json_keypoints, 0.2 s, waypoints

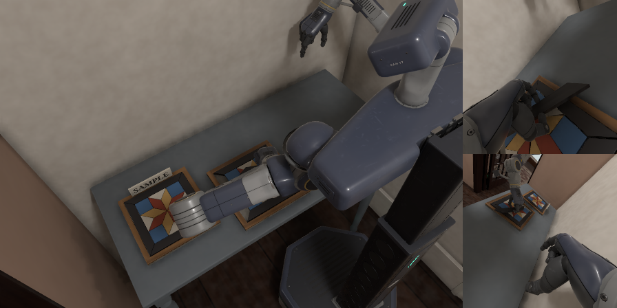R 534 -169 273, 0 0 -100, -4 100 0, 53, tips 15 0 124, 15 93 126, 6 43 74, -10 40 66, -22 39 60. L 323 151 45, 9 -4 -100, -92 37 -10, 14, tips 18 -27 107, 18 -66 108, 6 -45 62, -10 -42 56, -22 -42 51. Base. Camera -273 571 1133, 54 -25 -81, -51 -86 -8
{"right": {"points": [533.7, -169.9, 392.9, 535.7, -206.0, 272.8, 532.4, -132.9, 273.0], "thumb": [15.2, -0.1, 124.5], "index": [14.8, 92.8, 125.6], "middle": [6.1, 43.3, 74.0], "ring": [-9.8, 40.3, 65.8], "little": [-21.6, 39.1, 59.6]}, "left": {"points": [312.3, 155.8, 164.5, 307.5, 157.3, 43.4, 338.4, 144.8, 46.7], "thumb": [17.6, -26.8, 106.8], "index": [18.4, -65.9, 108.0], "middle": [6.4, -44.8, 62.5], "ring": [-10.4, -42.1, 56.0], "little": [-22.0, -42.0, 50.7]}, "base": [0.0, 0.0, 0.000]}

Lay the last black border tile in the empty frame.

{"right": {"points": [533.6, -170.0, 392.9, 535.6, -205.8, 272.8, 532.3, -133.3, 273.1], "thumb": [15.8, 0.1, 124.3], "middle": [6.1, 43.8, 73.5], "ring": [-9.8, 40.2, 65.9], "little": [-21.4, 39.1, 59.7]}, "left": {"points": [310.6, 192.7, 165.5, 312.8, 191.5, 45.1, 328.6, 179.4, 47.2], "thumb": [18.1, -34.2, 103.9], "index": [19.3, -58.0, 104.6], "middle": [6.4, -44.8, 62.4], "ring": [-10.1, -42.0, 56.2], "little": [-21.6, -42.0, 50.5]}, "base": [0.0, 0.1, 0.000]}
